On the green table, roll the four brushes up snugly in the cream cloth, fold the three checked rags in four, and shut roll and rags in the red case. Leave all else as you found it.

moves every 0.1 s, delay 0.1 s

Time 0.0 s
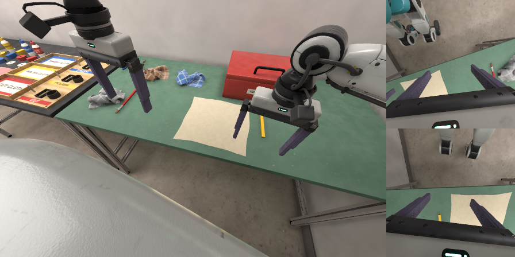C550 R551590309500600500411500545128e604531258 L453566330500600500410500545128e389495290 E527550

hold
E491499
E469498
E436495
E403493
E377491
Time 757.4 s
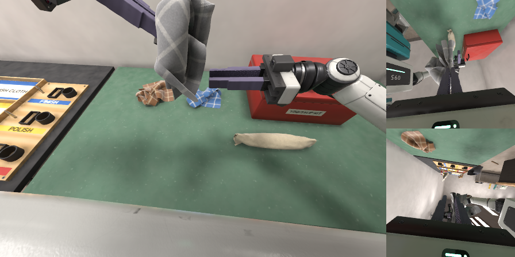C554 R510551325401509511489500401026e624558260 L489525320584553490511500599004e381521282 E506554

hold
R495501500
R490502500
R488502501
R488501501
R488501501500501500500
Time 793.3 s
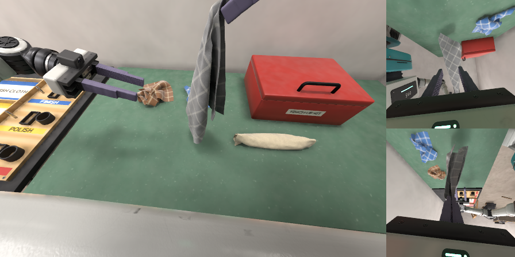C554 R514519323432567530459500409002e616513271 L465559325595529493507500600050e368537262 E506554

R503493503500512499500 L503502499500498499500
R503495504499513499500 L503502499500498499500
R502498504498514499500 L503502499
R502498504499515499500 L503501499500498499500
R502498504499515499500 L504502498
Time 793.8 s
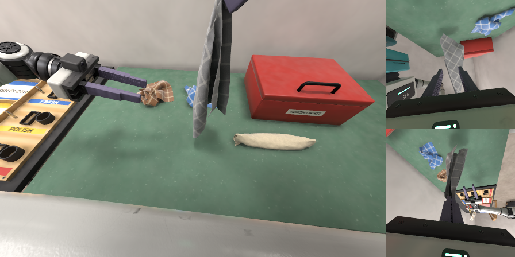C554 R516516325443569544438499422002e615506269 L467560324596528497503500600050e367537260 E506554

R502499503498515499500e493483496 L503502498500498500500
R503499503498516499500 L503502499500498500500
R503498503499516499500 L503501499500498499500
R503499503499515499500 L503501499
R503499503498515499500 L503502498500499499500
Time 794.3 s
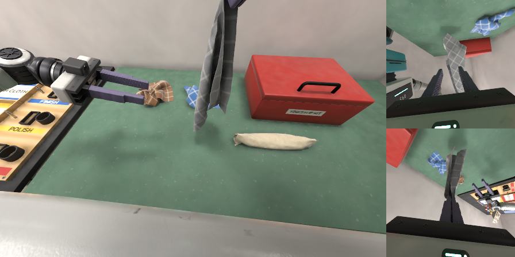C554 R517515327459571557418499443002e611497267 L469561323596527500500500600050e367537258 E506554

R503499503498515499500 L504502499500498499500
R503499503499515499500 L503502499500498500500
R503499503499515499500 L503502499500498500500
R503499503498515499500 L504502498500498499500
R503498502498515499500 L504502499
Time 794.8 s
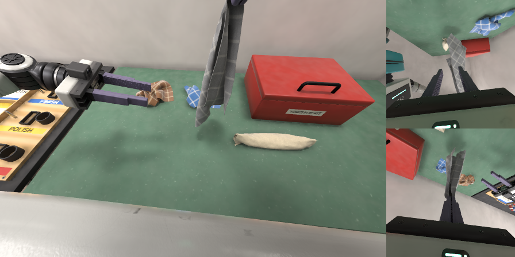C554 R519515328478574564405499468002e604490268 L471562323597526504496500600050e366537257 E506554

R503498502499516499500e482484498 L503502499500498500500
R503498502499516499500 L503502498500498500500
R503499501498515499500 L505502498500498499500
R503499501498515499500 L507502499500498499500
R504499502499514500500 L507502499500497499500
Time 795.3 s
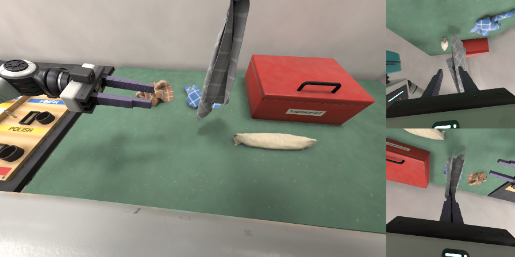C554 R520514329498576565400500497002e593482268 L474563322597525507493500600050e366537256 E506554

R503499503499514501500 L507502498500497499500
R503500503499514501500 L508503498500497499500
R503500503499513501500 L508503498500497500500
R503500502499513501500e484492499 L507502498501497500500
R503500502498513501500 L507502498501497499500
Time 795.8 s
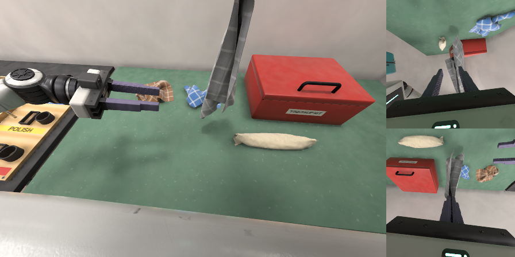C554 R522513331514578561403498524002e584478269 L478564321596524512487500599050e366538255 E506554

R502499502499513501500 L507502498500497499500
R503499503499513501500 L508502498500497499500
R503499502499513501500 L508502498500497499500
R503500502498514501500e481493498 L507503498500498499500
R502500502499514501500e480490494 L507503498500497500500
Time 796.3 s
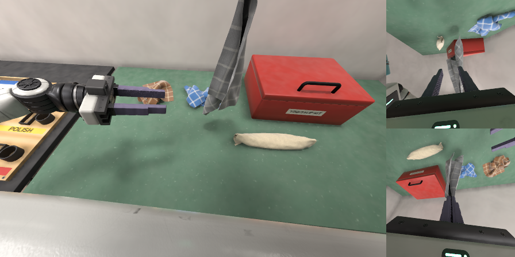C554 R524513332527580554412498547002e576475270 L482565320596522518482500598050e365538254 E506554

R502499501499513501500 L507502498500497500500
R502499501499513501500 L507502498500497499500
R502500502498513501500e480497498 L508503499500497499500
R502500502498513501500e479495495 L508503499500497499500
R502499501499513501500 L507502497500498499500
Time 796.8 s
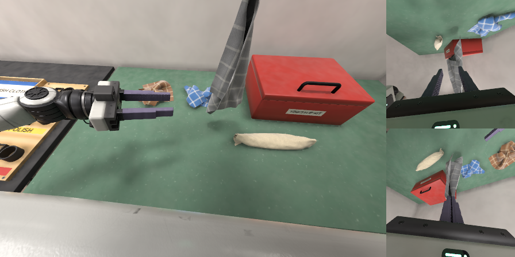C555 R525513332538582542427498568002e565472268 L486567319595520523476500597050e366539255 E506554

R502500501499513501500e480499499 L507502498500497500500
R502500502499514500500e478499498 L507502498500497500500
R502499502499514500500 L507502498501497499500
R502499501499513501500 L507503498501497499500
R502500501499513501500 L508503499500497499500
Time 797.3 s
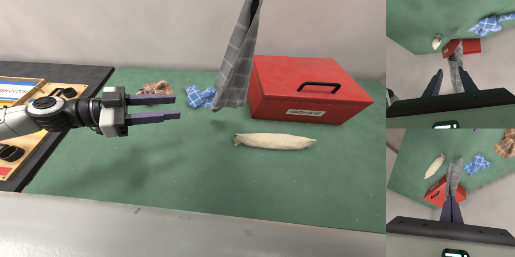C554 R526513333546584530447499585002e554472268 L490568318594519529471500596050e366540256 E506554

R501500501499512501500 L507502498
R500500501500508500500 L504501498500499500500
hold
R501500500500500500500
hold
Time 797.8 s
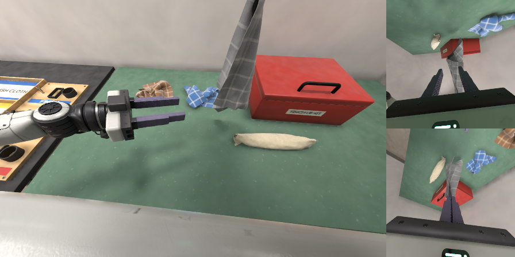C554 R526513334549584522460500592002e548476271 L492569317593518531468500595050e367541258 E506554

hold
hold
hold
hold
hold
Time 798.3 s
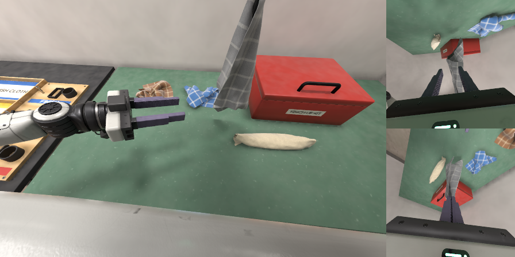C554 R526513334548585522459500591002e548476271 L492569317593518531468500595050e367541258 E506554

hold
hold
hold
hold
hold
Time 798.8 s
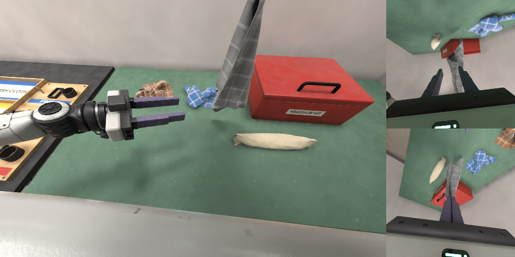C554 R526513334548585522459500591002e548476271 L492569317593518531468500595050e367541258 E506554

hold
hold
hold
hold
hold
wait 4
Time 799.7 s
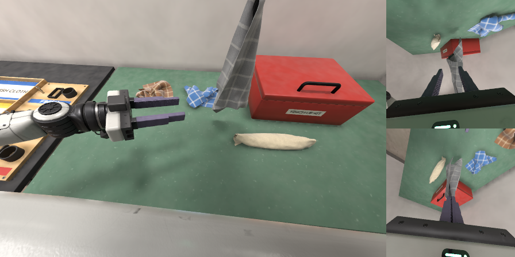C554 R526513334548585522459500591002e548476271 L492569317593518531468500595050e367541258 E506554

hold
hold
hold
hold
hold
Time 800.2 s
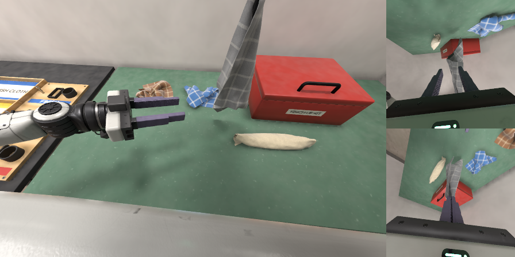C554 R526513334548585522459500591002e548476271 L492569317593518531468500595050e367541258 E506554

hold
hold
hold
hold
hold
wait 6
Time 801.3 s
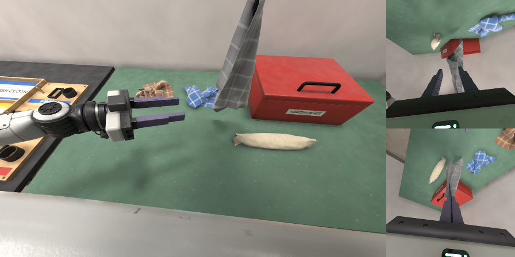C554 R526513334548585522459500591002e548476271 L492569317593518531468500595050e367541258 E506554

hold
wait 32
L506502504500503500497e504510508
L513503507500505499496
L515503509499506499500
L515502508500506500500
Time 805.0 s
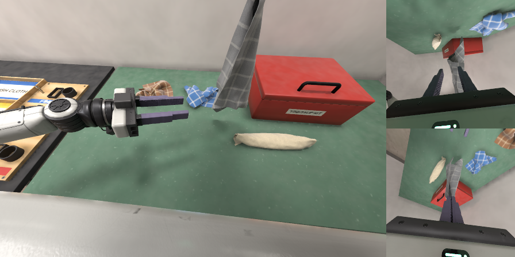C554 R526512334548585522459500591002e548476271 L496569319595518526473500596046e368544261 E506554

L514503508500506500500e512513519
L514504508500506500496e512516517
L514503508500506500500e513515517
L514502508500506500500e514516516
L514503508500506500500
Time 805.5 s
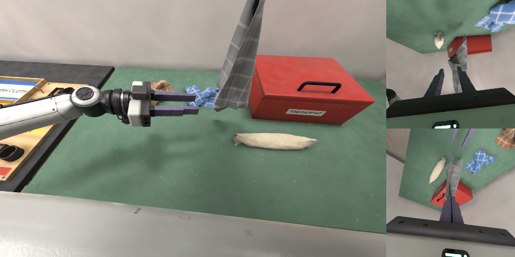C554 R526512334548585522459500591002e548476271 L504571324597518514485500599042e375551272 E506554

L514503508500506500500
L513502505500504500500
L513502502500502500497
L512502500500501500500
L512501500500501500500
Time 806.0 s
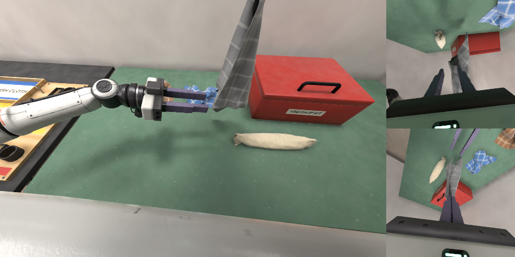C554 R526513334549585522459500591002e548476271 L511572327598517506494500600042e382557280 E506554

L512501500
L512501501500501500500
L512501500500501500500
L512502500500501500500
L513502500500502500500
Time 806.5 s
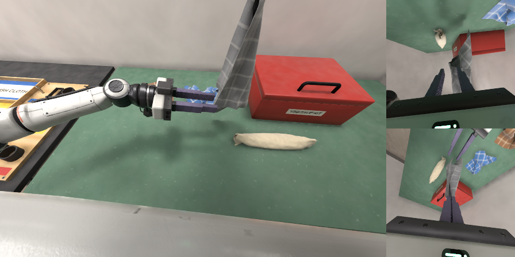C554 R526513334549585522459500591002e548476271 L518573327598517504496501600039e387558284 E506554

L512501501
L507501501
L502500500
hold
hold
L500500500500500500461
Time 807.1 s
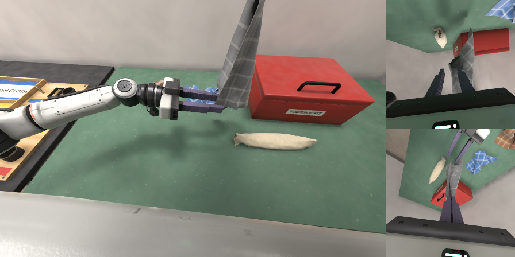C554 R526513334548585522459500591002e548476271 L522574327598517503497501600039e390560287 E506554

hold
hold
hold
hold
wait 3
R500500499500494499500e507494494 L496499500
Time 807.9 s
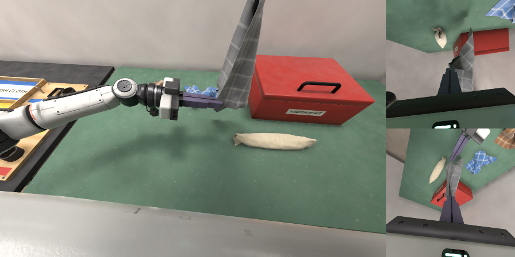C554 R526513334548585522459500591002e548476271 L522574327598517503497500600002e390560287 E506554

R500501499501488499500 L493497500500501501500
R501501498501485500500 L492496500501501502500
R501501498501485500500 L492497500500501502500
R500501499501485499500 L491498500500501502500
R499500498501485499500 L491496501
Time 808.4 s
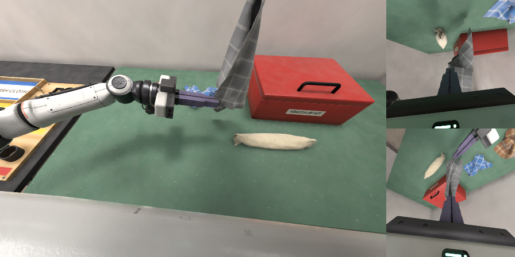C554 R527513333544584533442499581002e557472268 L519573327598520502498500600002e388558286 E506554

R500500498501485499500e520495491 L492496500500501501500
R500501498501485499500 L492497500500501502500
R499501498501485499500 L492497500
R499501499501485500500 L492497500500501501500
R500502499500485500500 L492497501500501501500
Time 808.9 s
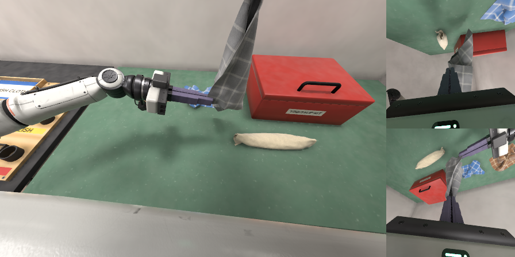C554 R527513332534582546421499561002e568469264 L514571327597522500500500600002e386555285 E506554

R500502498500485499500 L492497501500501502500
R500501498501485499500e520500493 L492497500500501502500
R499501497501485499500 L492497500
R499501497501485499500 L492497500500501501500
R499501498501485499500 L491497500500501502500
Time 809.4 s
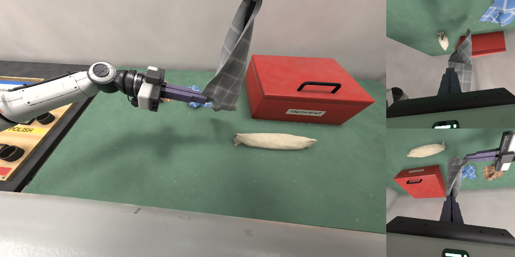C554 R526514331521580556407499536002e579470261 L509569327597525499501500600002e384553283 E506554

R499501498501485499500 L492497500500501502500
R499502497501485499500 L492497500
R499503497501485500500 L490495500500501502500
R499503497501484500500 L488493500500501504500
R500504497501484500500 L487491500501501504500
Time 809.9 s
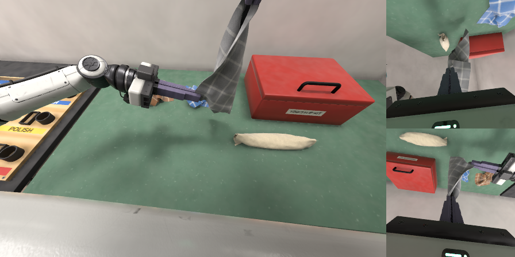C554 R526515330505579561400500508002e591474260 L504567327596528497503500600002e381550281 E506554

R500504498501485501500e523512496 L487491499500501504500
R499504498501484501500 L488491499500501504500
R499504497501484500500 L488491499500502504500
R500504497501485501500 L487492499500502504500e496489497
R500504497501485501500 L487492500500501504500
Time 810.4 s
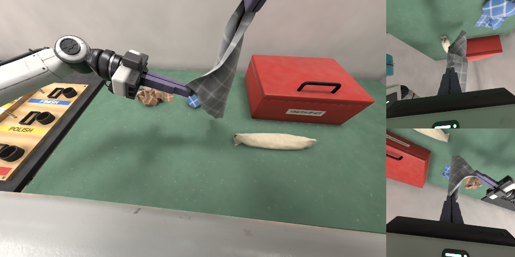C554 R525517328486577562403500478002e603481259 L497562327593536496505500600002e379545279 E506554

R500504496501484500500 L487492500500501504500
R499505496501484500500 L487492499500501504500
R499504496501484501500 L487491499501501504500
R500504496501484501500 L488491499501501504500
R500504496501484501500 L488491499500501504500
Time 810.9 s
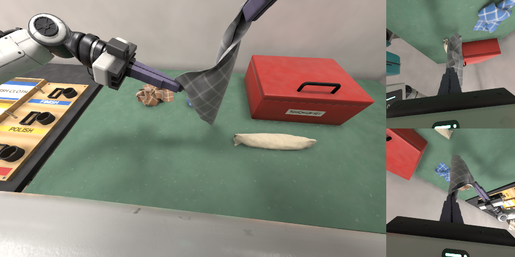C554 R525520326467576556413500450002e613491259 L490558326590543495506499600002e377541277 E506554

R500505496501485500500 L487492500500501504500
R500504496501485500500e509513498 L487492500500501504500
R500504495501485500500 L487491499500501504500
R499505496501486501500 L489489499500501504500
R497506497500487501500 L491488500500501505500
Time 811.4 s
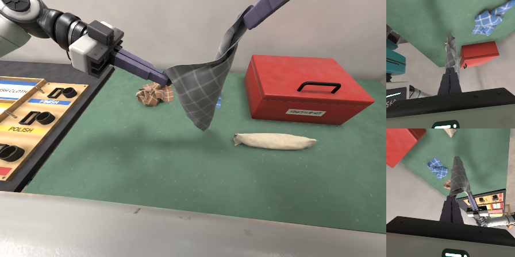C554 R525522324451574546432500427002e619499258 L483553326587550494507500600002e375537276 E506554

R498507498500488501500 L492487500500501505500
R498507497500489501500e502507502 L492487499501501505500e501489502
R498506497500489501500e503510503 L491487499501501505500
R498506497501489501500e502510504 L491487499501501505500
R498507497501489501500 L491488500500501505500
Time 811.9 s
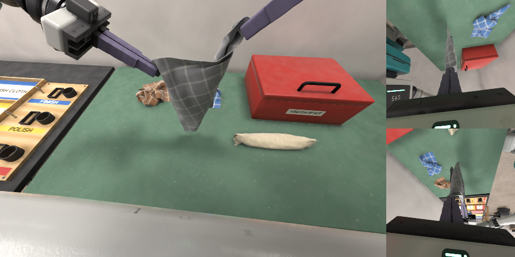C554 R524526322441573534450500413002e621505260 L478546326582557493509499600002e376532277 E506554

R498507497500489501500 L491487499500501505500
R498507497500488501500 L491487499500501504500
R498506497500488501500 L492487499501501505500
R498506497501489501500 L492487500501501505500
R498506497501489501500 L491487499500501505500
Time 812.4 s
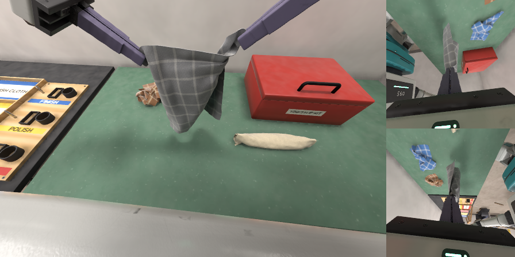C554 R523529320433572520470500405002e621511263 L473539325576565492510500599002e378528279 E506554

R498507497500488501500 L491487499500501505500
R498506497500489500500 L492488500501501504500
R499504498500494500500 L495493500500500503500
R500501499500498500500 L498498499500500501500
hold
